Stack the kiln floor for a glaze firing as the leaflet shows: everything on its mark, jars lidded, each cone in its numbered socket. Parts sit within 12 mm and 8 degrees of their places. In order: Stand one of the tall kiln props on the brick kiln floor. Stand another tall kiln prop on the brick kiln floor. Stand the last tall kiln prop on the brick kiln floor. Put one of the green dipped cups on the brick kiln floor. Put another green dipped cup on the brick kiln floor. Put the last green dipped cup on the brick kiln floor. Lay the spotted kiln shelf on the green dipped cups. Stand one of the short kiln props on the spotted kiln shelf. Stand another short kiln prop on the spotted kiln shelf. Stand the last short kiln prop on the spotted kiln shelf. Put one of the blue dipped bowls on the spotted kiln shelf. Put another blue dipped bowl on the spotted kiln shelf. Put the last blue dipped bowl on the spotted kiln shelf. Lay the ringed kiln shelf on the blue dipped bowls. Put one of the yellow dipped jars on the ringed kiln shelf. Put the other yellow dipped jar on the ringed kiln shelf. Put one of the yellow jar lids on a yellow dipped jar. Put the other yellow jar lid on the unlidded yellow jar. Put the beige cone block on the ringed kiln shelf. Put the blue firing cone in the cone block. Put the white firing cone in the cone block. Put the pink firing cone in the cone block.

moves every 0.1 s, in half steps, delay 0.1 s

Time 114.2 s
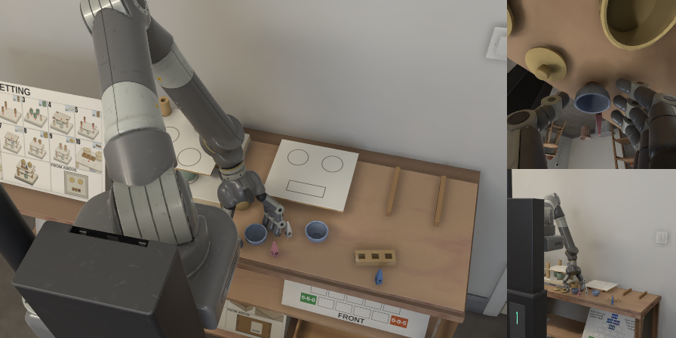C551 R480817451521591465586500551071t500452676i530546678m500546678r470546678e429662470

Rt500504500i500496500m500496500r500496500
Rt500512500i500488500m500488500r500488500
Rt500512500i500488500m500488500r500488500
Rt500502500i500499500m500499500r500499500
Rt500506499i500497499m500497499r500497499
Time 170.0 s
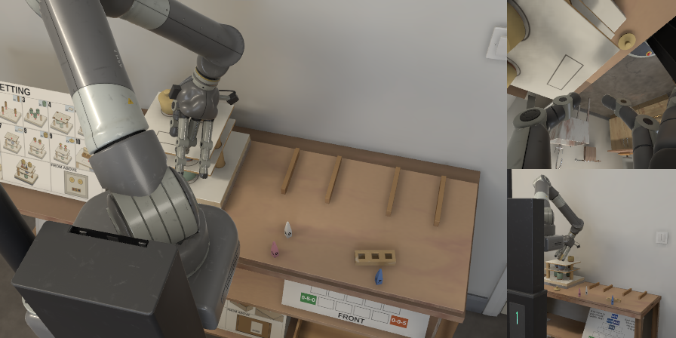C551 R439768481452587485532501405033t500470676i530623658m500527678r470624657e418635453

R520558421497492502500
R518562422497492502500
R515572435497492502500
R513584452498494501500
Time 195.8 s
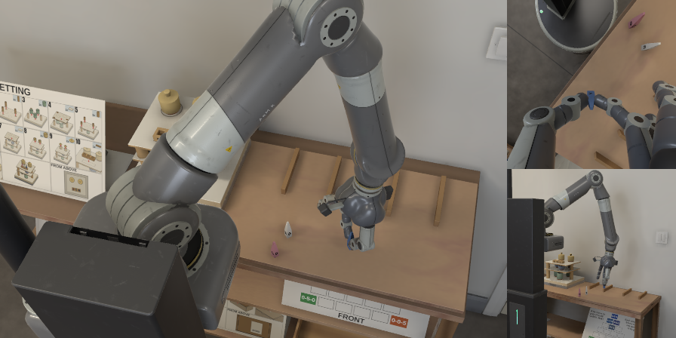C551 R533790433488599495464500593006t500484675i530600674m500513677r470601673e510627423

R415470561501476502500r500495502
R417470560500476500500i500498501r500496502
R415470561500476500500i500497501r500496501
R414470562498478501500
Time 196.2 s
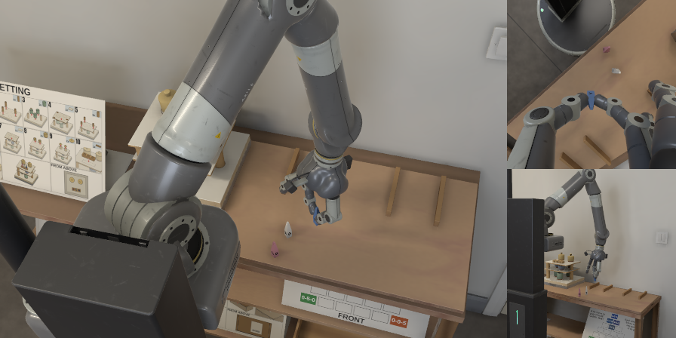C551 R514783446489599493448500585006t500484675i530597676m500513677r470597675e496620430

R415470561498478501500e429478530
R417468560501476502500e429478522
R415468561501476502500e435480515
R417470560498478501500
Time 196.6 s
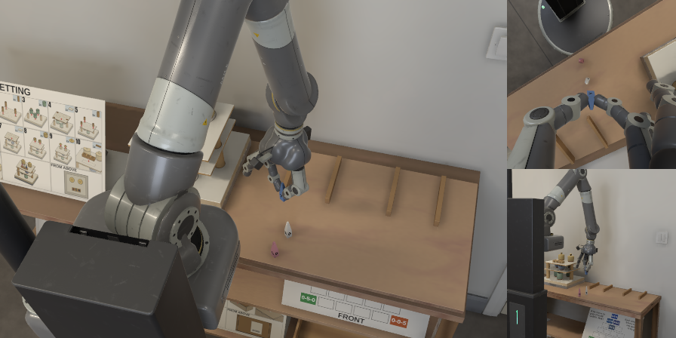C551 R495776459490599491433500574006t500484675i530594676m500513677r470595676e480616435

R418470561500478500500
R415470561501476502500
R414470559500476503500
R417468560500478500500
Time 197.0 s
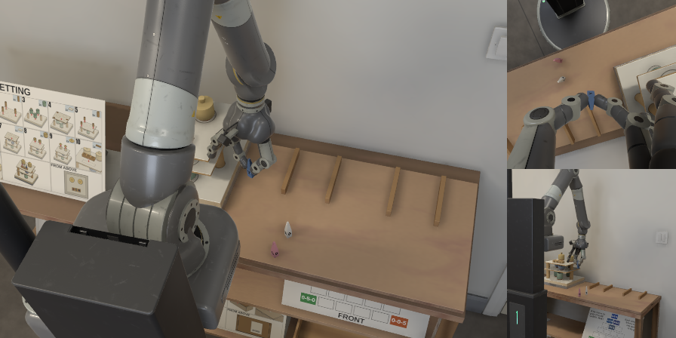C551 R476770472492599489421500561006t500484675i530594676m500513677r470595676e468613437

R417470560500478500500
R415470561500476500500
R417472560500476500500
R419474558501478502500
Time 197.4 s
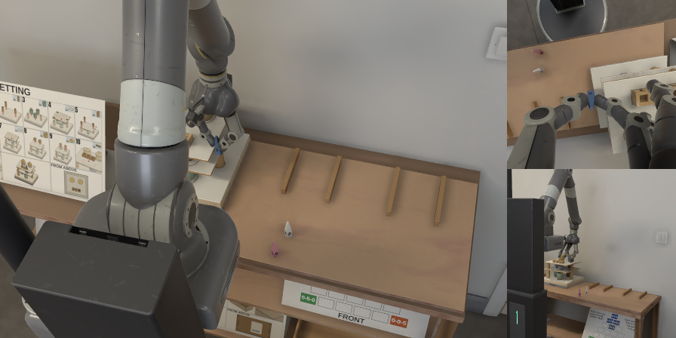C551 R457763485494599488411501546006t500484675i530594676m500513677r470595676e457613438

R427478552500480503500
R440484544500484500500
R455494533500488500500
R469502522500492500500
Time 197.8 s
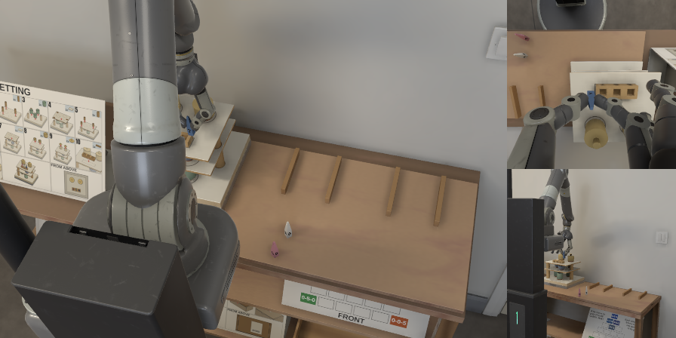C551 R442759496496599487406501533006t500484675i530594676m500513677r470595676e452615442

R486504511501496502500
hold
hold
hold
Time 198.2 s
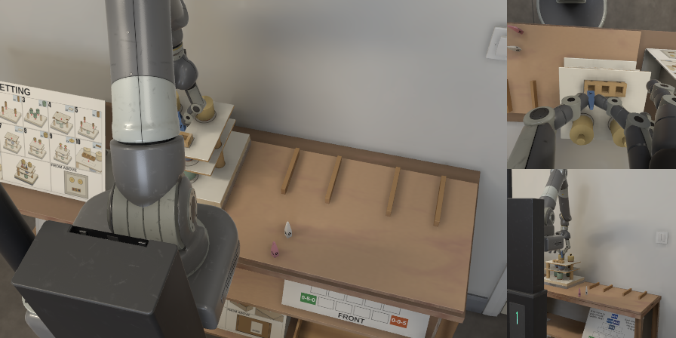C551 R439759498496599487405500530006t500484675i530594676m500513677r470595676e451616443

R498516497501502502500
R496530495501504504500e498512514
R499534496e498516517
R500530500
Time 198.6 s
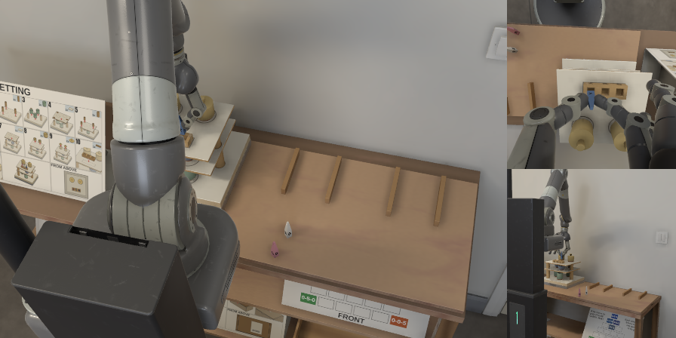C551 R439764497494599487405498532006t500484675i530594676m500513677r470595676e451618445

R500524500
R500516500t500506498m500491497r500499501
R500508500t500502499m500497499r500500501
Rt500499500m500501500r500500499
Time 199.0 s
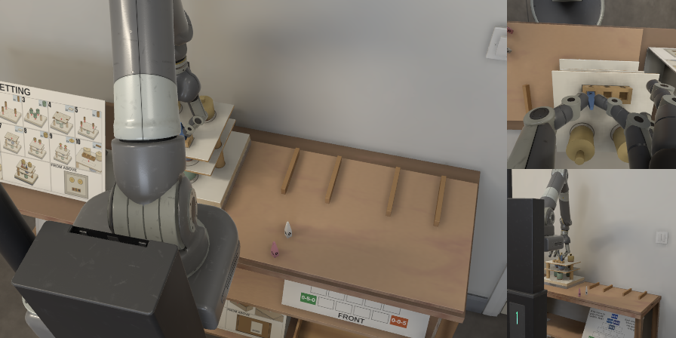C551 R439768497494599487405498532006t500484675i530594676m500513678r470595676e451621448

Rt500498500m500502500r500500499
Rt500496500m500503500
Rt500495500m500504500r500501500
Rt500494500i500515492m500506500r500515493
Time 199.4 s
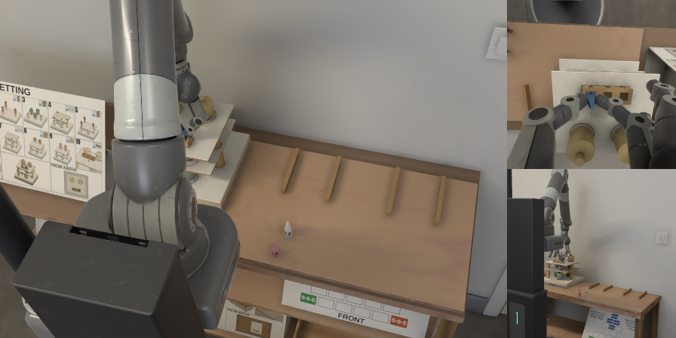C551 R439768497494599487405498532012t500481675i530594676m500516678r470595675e451621448

Ri500517491r500517491
Ri500517490r500520488
Ri500516489m500502500r500517488
R500496500t500498500i500514490m500503500
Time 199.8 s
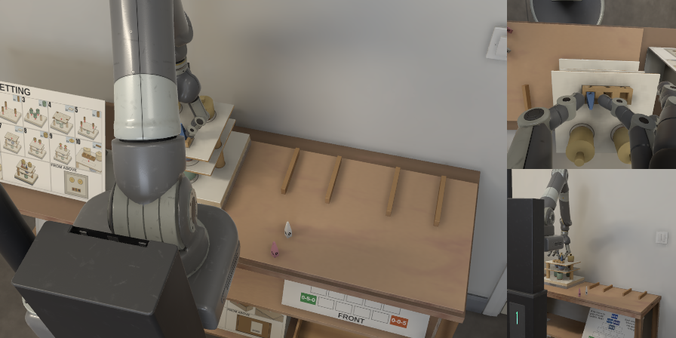C551 R439768497494599487405498532022t500476675i530611667m500521678r470614665e451621448

R500482500i500510492r500507494
R500462500i500505496r500504497
R502442499i500502498
R508434494499498498500i500504496
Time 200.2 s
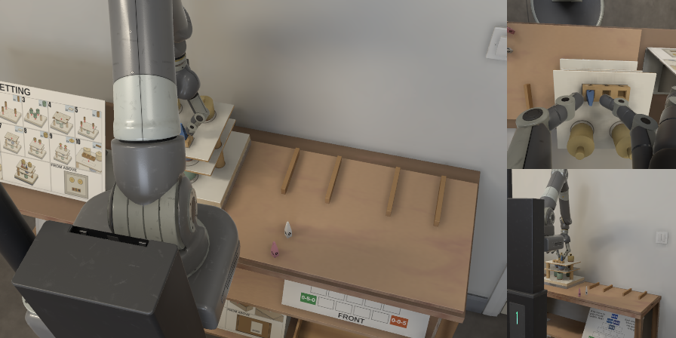C551 R439763497494599488405498532026t500475675i530622660m500524678r470624657e451616443

R533450477496488501500i500503497
R558476460491478502500i500504497
R573510451488474501500i500504496
R575536449488472501500i500502498
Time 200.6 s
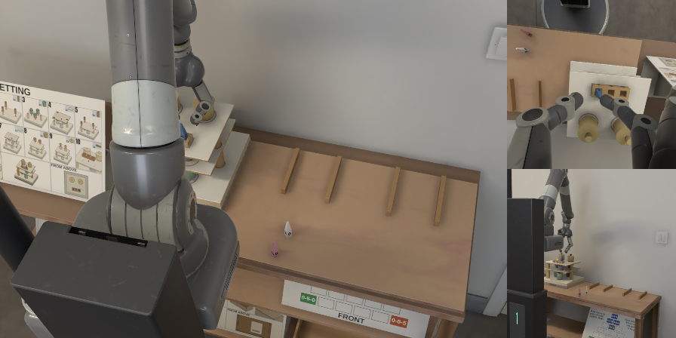C551 R447754491495598483402498521026t500474675i530623658m500524678r470625657e456612437

R572552449490472500500
R569556452492474499500
R569556452492474499500
R569558452490474497500
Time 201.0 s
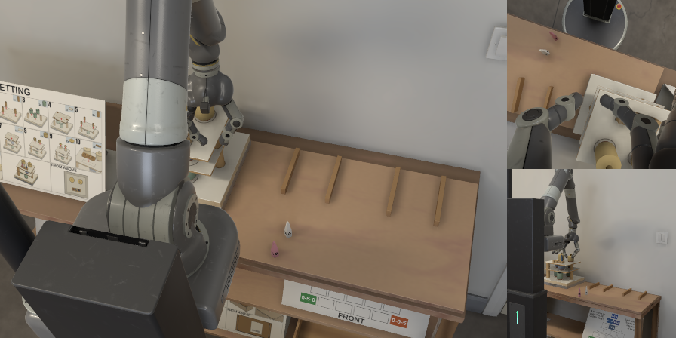C551 R463765480499597476400498500026t500474675i530625657m500524678r470625657e464617442

R566558451490474497500
R567558453490474497500
R567558453492476496500
R567558453492476496500e513536530
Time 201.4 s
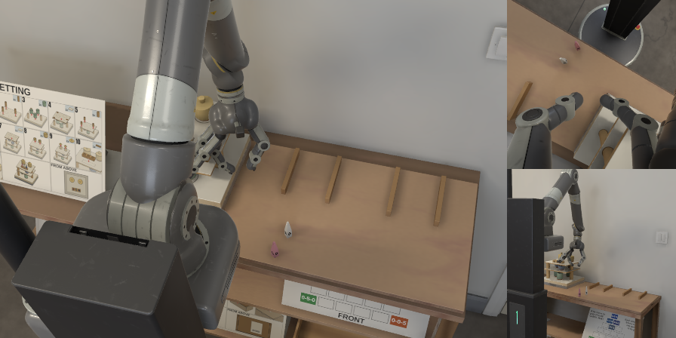C551 R479778469505595469402499480026t500474675i530624657m500524678r470625657e470625449

R564558452492474496500
R561556455494474495500
R556552459495478496500
R549548465496480495500
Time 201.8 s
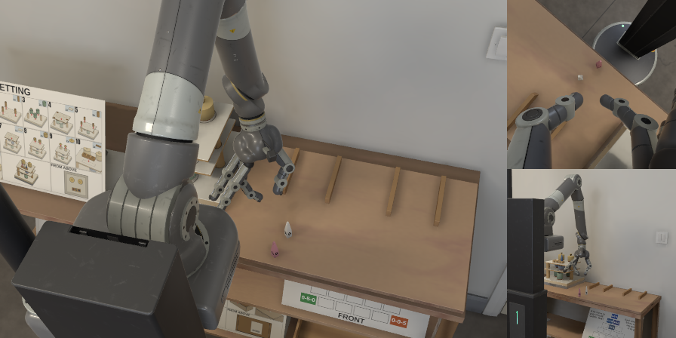C551 R493791459514593465408499462026t500474675i530624657m500524678r470625657e474634455

R536540475496486495500
R522530483498490497500
R511516491
hold
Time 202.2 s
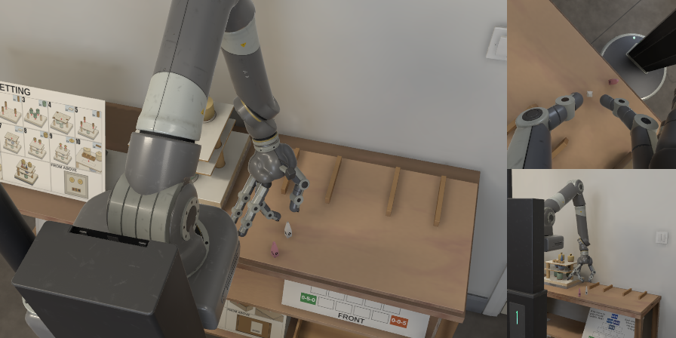C551 R501799454519591464412500453026t500474675i530624657m500524678r470625657e474640459

R500500500
hold
R500502500
R500516500500502500500
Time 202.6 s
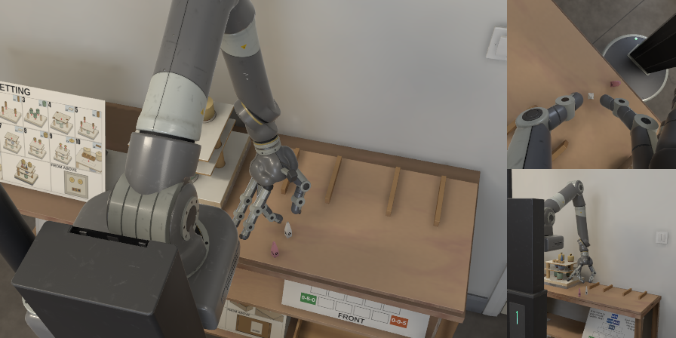C551 R501799454519591464412500453026t500474675i530624657m500524678r470625657e474640460

R500530500500504500500
R500540500
R500544500
R499542498
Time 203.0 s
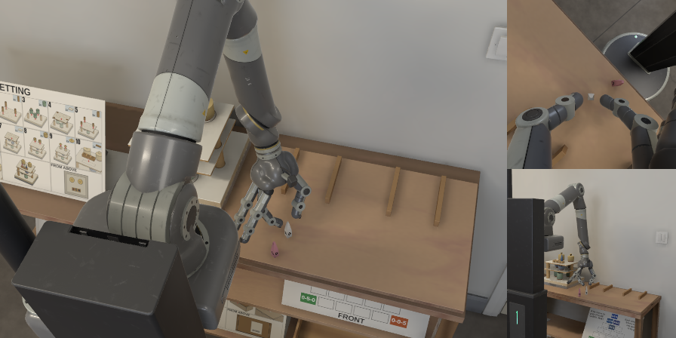C551 R501807454518591464411500454026t500474675i530624657m500524678r470625657e475648464

R500534500
R500526500
R502518499
R500508500
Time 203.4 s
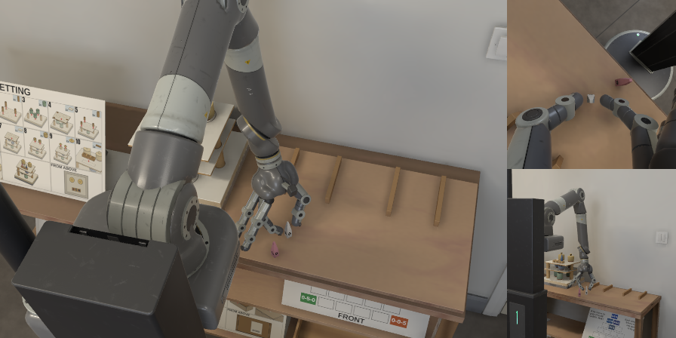C551 R501814454518591464411500454026t500474675i530624657m500524678r470625657e475654466

R500502500
hold
Rt500503500m500496500
Rt500504500
Rm500495500
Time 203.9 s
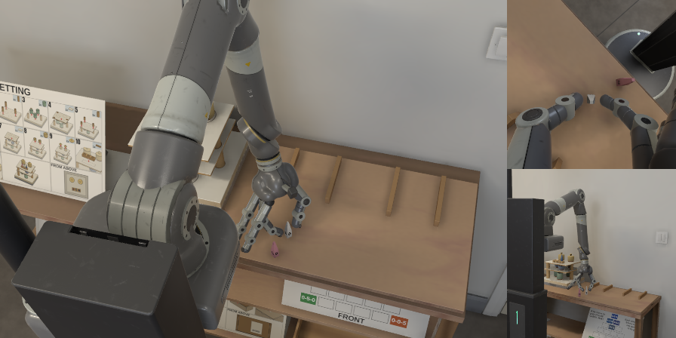C551 R501814454518591464411500454024t500475675i530624657m500522678r470625657e475654466

Rt500504500m500495500
Rt500504500m500495500
Rm500495500
Rt500504500m500495500
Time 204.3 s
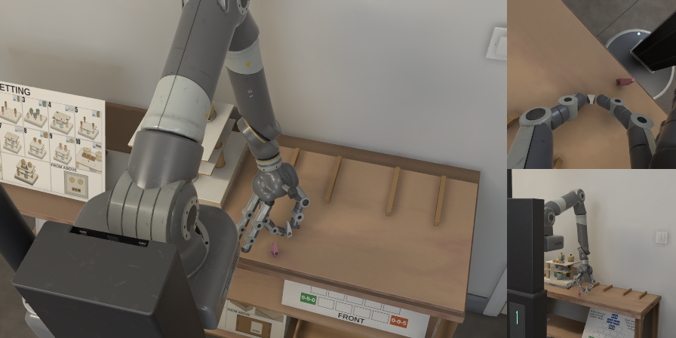C551 R501814454518591464411500454013t500480675i530624657m500517678r470625657e475654466

Rm500495500
Rt500504501m500495500
Rt500501500m500497499
Rt500504498i500495504m500492496r500497502
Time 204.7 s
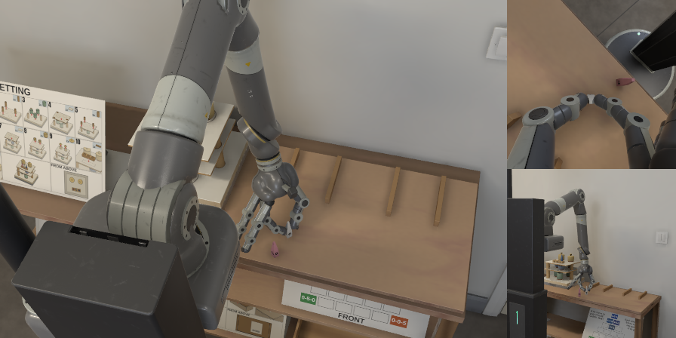C551 R501814454518591464411500454008t500482676i530624657m500514679r470625657e475654466

Rt500507496i500493506m500486493r500493506
R500498500t500508496i500493506r500493506
R500484500t500509496i500492506m500486494r500492506
R498466501t500509497i500492506r500492506
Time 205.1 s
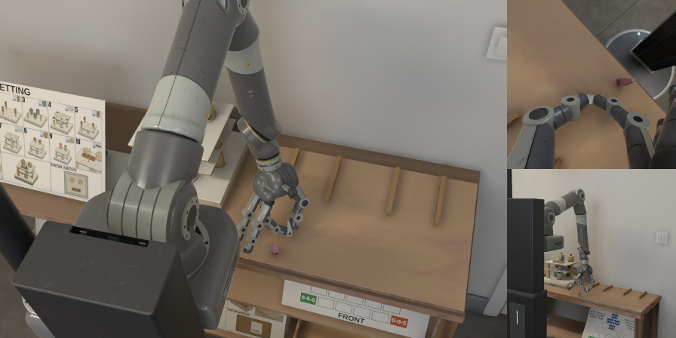C551 R501814454518591464411500454006t500483675i530618663m500512677r470618662e475652466

R491450505500498500500i500492506r500492506
R480436510500494500500i500492505r500492505
R467428523500490500500i500492505r500492505e460436475
R453424531499486498500i500492505r500492505e452436474
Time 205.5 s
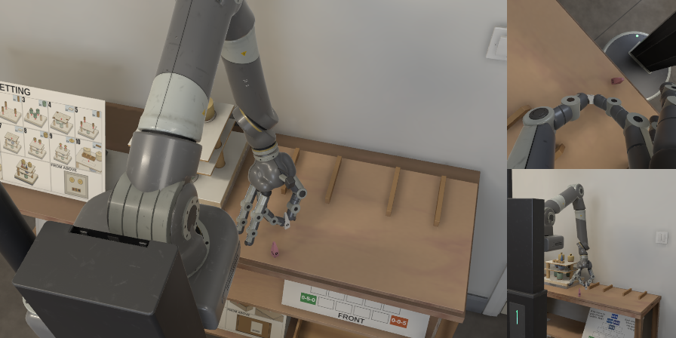C551 R498802456520592465413500451006t500483675i530608670m500512678r470608669e470640460

R443424537497482500500i500492504r500492505e451440470
R438428541498480501500
R434434542498480501500
R433438544499480498500i500496502r500499500
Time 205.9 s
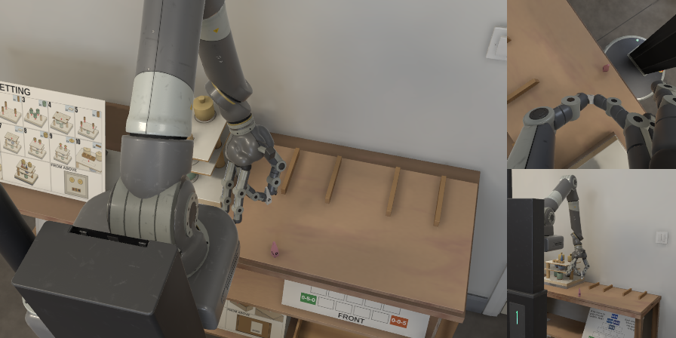C551 R485785464524592468420500440006t500483675i530599674m500512678r470600675e460627453

R432440546499478498500
R430440547500478500500
R430440547498478501500i500498501r500498501
R430442547498478501500
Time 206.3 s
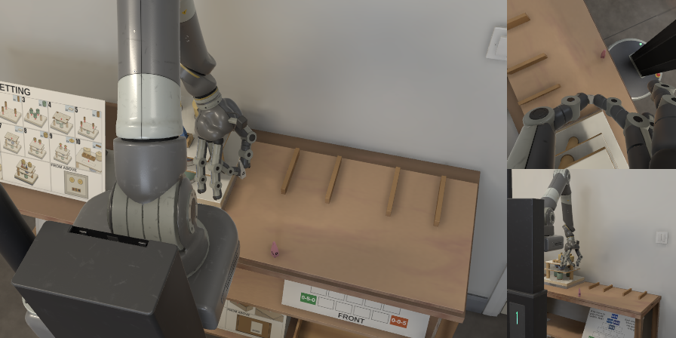C551 R470772474530592473432501427006t500483675i530596676m500512678r470599674e452620447

R430442547500478500500
R429442545499478498500
R429442545499478498500
R430444547500478500500
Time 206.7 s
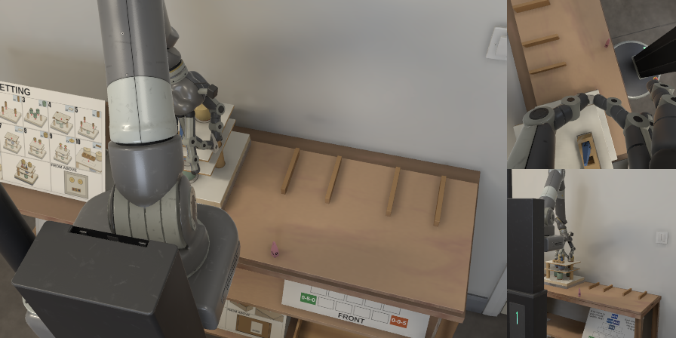C551 R454758484534591478445500416006t500483675i530595676m500512678r470597676e445615442

R428446548500478500500
R427454549500476500500
R425476551500476500500
R430504547500478500500
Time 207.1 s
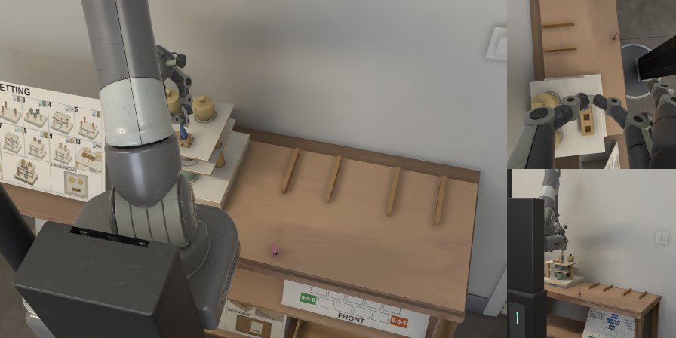C551 R438747495537592485461500408006t500483675i530595676m500512678r470597676e439615441

R455536530500486500500
R483556511500494500500
R500554503
R502538499
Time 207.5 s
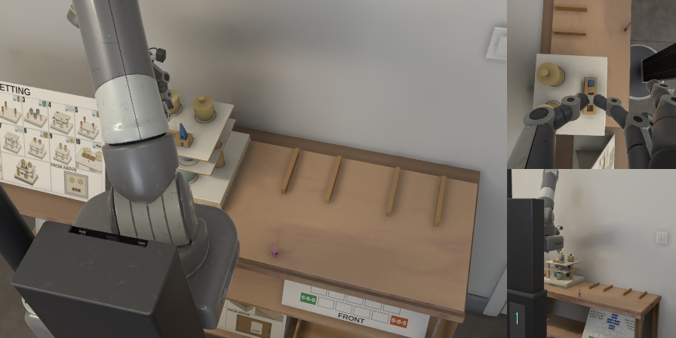C551 R430756500539591487469500405006t500483675i530595676m500512678r470597676e435623448

R502520499
hold
hold
R500498500
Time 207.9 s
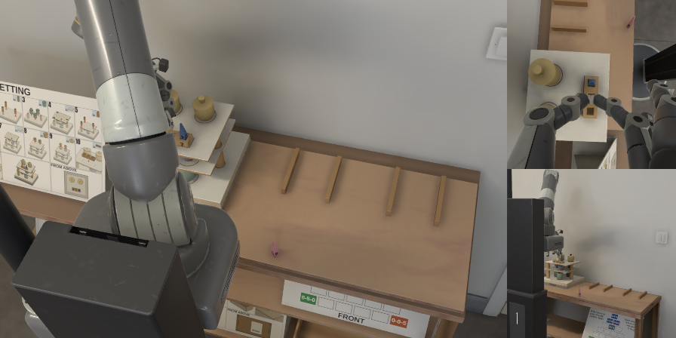C551 R430760500539591488470500405006t500483675i530595676m500512678r470597676e435624449

hold
hold
R499516498
R499530496
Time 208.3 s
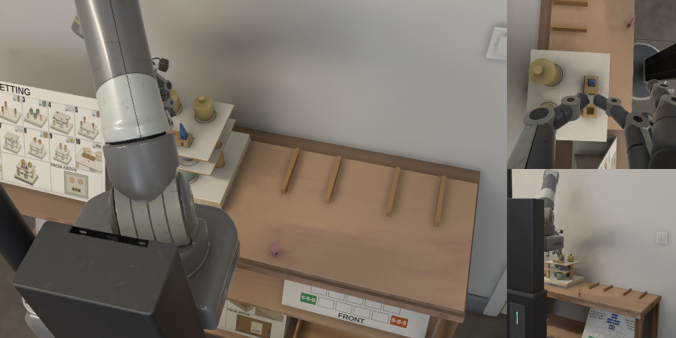C551 R430761500539591488470500405006t500483675i530595676m500512678r470597676e435624450

R500534497e487516513
R500530500
R500524500
R500518500t500506498m500490496r500499500
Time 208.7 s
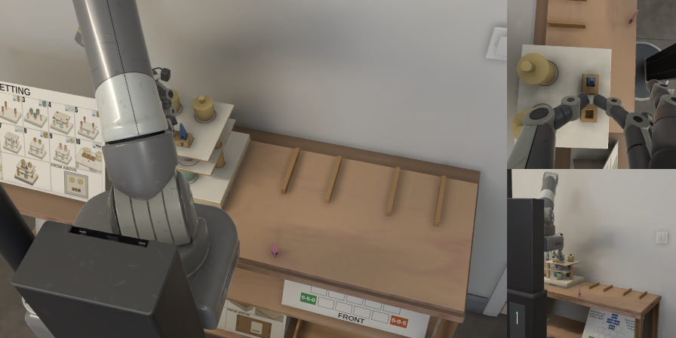C551 R430767500539591488469500405006t500483675i530595676m500512678r470597676e432628452

Rt500502499m500496499
Rt500499500m500501500r500501500
Rt500498500m500502500r500501500
Rt500497500m500503500
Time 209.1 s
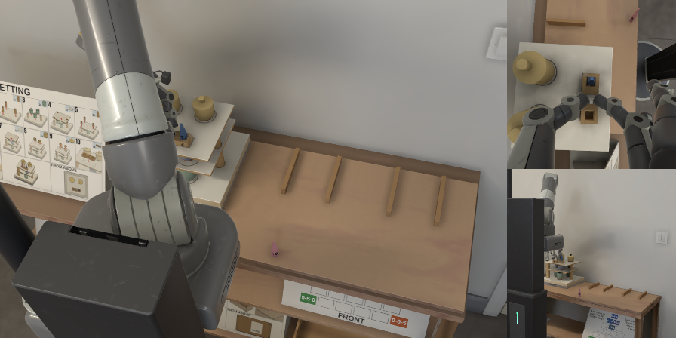C551 R430768500539591488470500405009t500482675i530595676m500514678r470598676e432628453

Rt500496500m500504500
Rt500494500i500514492m500507500r500513492
Rt500496500i500520488r500520487
Ri500521487r500520487
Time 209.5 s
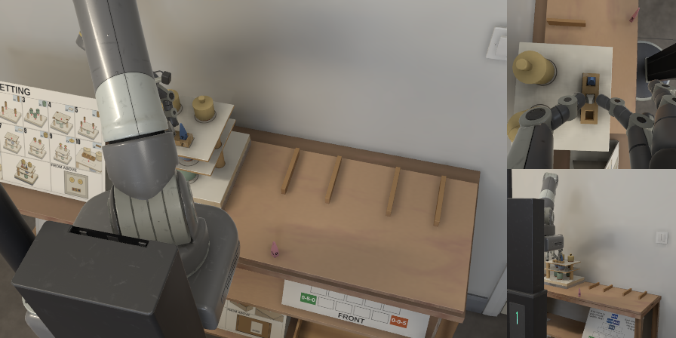C551 R430768500539591488470500405020t500477675i530605671m500520678r470607670e432628453

Ri500515489r500515489
R500498500t500498500i500511492m500503500r500509493
R500482500i500508494r500506495
R500462500
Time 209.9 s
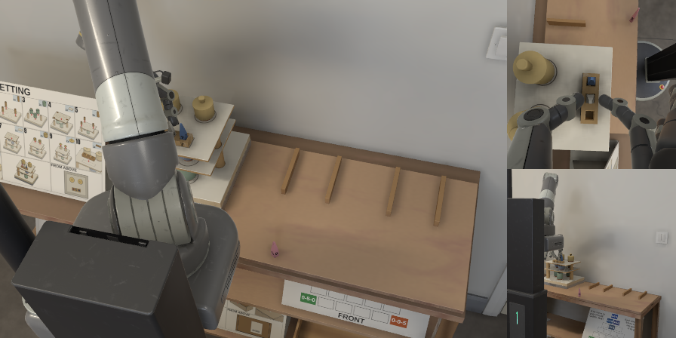C551 R430767500539591488470500405025t500475675i530623658m500523678r470622659e433628452

R502444499r500502498
R509434498
R535446490499508498500
R564470478498516497500
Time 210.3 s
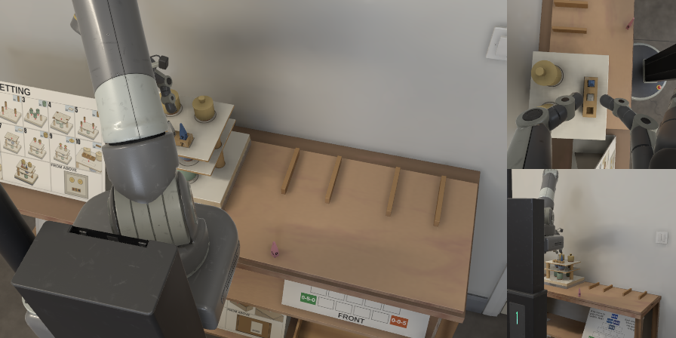C551 R433754499539591487468500405026t500474675i530624657m500524678r470624657e436620446

R577506463496520495500
R576532451496520495500
R569548446496520495500
R567552446499520496500
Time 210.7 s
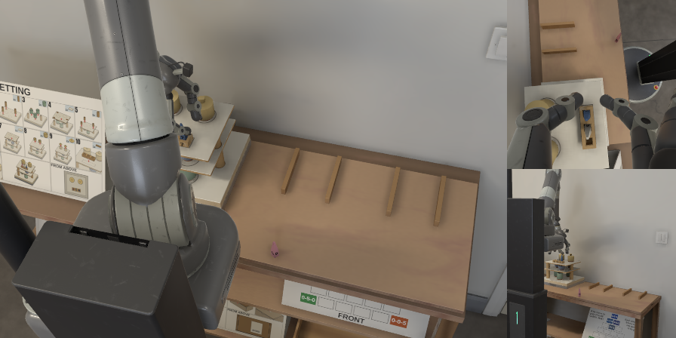C551 R450760489539590479454500411026t500474675i530624657m500524678r470624657e442619446

R565554444499518496500
R564552442498518497500
R560552441498518497500
R562552439498518497500
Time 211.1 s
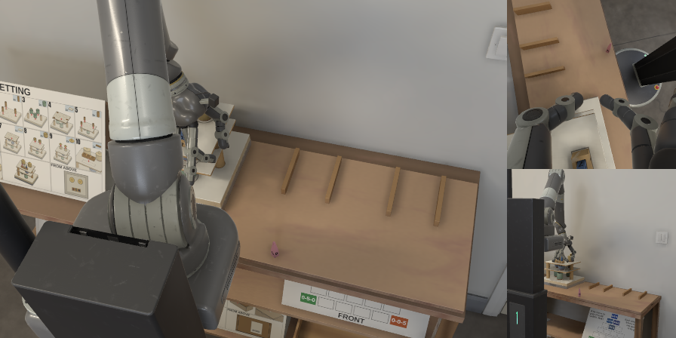C551 R464771476538588473441500419026t500474675i530624657m500524678r470624657e446623450

R560552438498516497500
R559552436498516497500
R556550436498516497500
R556550436498518497500
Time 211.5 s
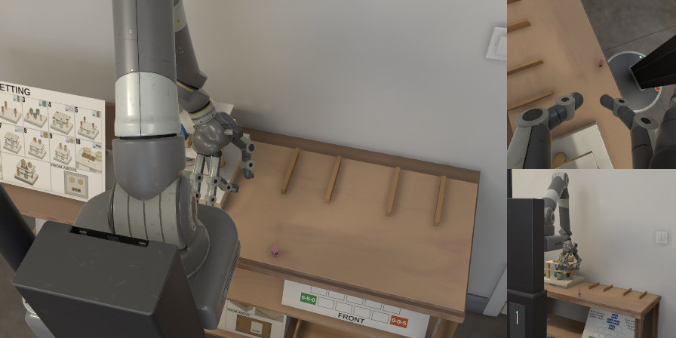C551 R477783462536587466431500427026t500474675i530624657m500524678r470624657e451629455

R555550434499516498500e521536527
R551550432497516500500e521540527
R542546437497514500500e520540525
R533540444499510498500e517536522
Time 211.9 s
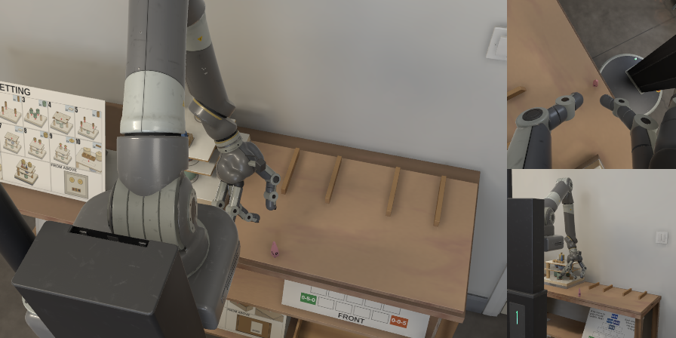C551 R488794447533585460423499437026t500474675i530624657m500524678r470624657e456638462

R523532454499508498500
R511522466
R504510482
hold
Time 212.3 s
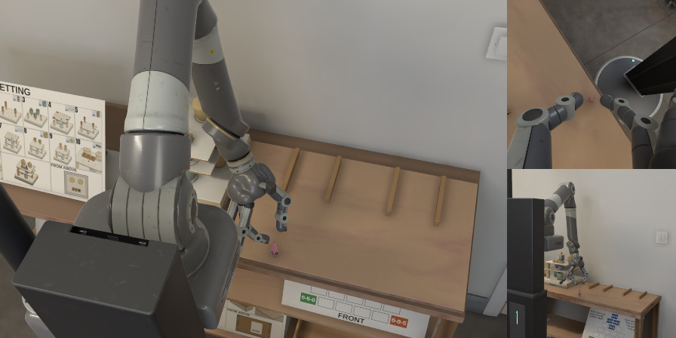C551 R492799440532585458420500439026t500474675i530624657m500524678r470624657e458643464

R500500500
hold
R500504500
R500516500500502500500
R500530500
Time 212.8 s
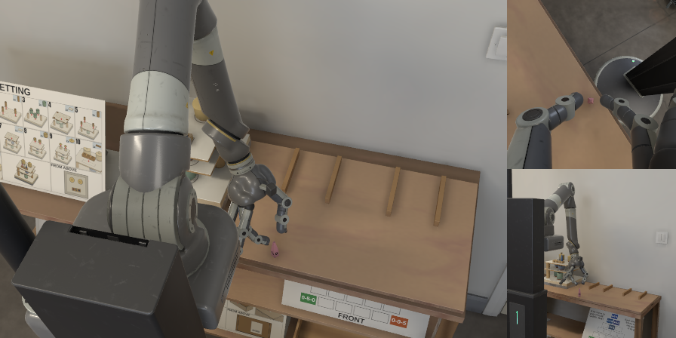C551 R492800440532585458420500439026t500474675i530624657m500524678r470624657e458644465

R500540500500502500500
R500544500
R500540500
R500534500
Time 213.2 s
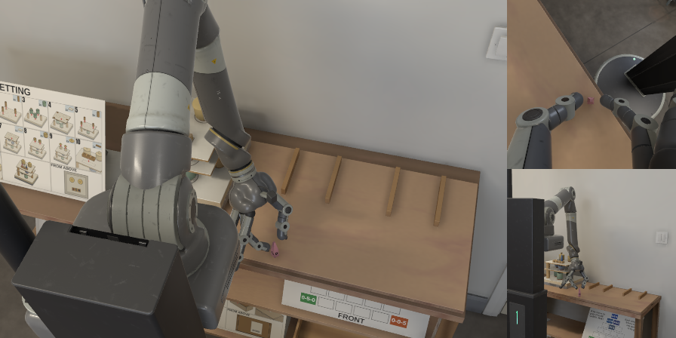C551 R492809440531585457419500441026t500474675i530624657m500524678r470624657e458653470

R500526500
R500518500
R500510500
hold
